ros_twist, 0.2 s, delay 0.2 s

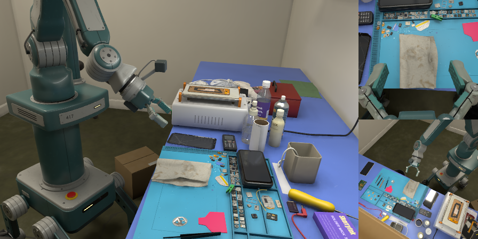R 590 -65 173, 67 37 -65, 48 -88 -1, 70. Base. Camera 962 -593 474, -49 76 -43, 83 55 4

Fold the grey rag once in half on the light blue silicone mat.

finished: true
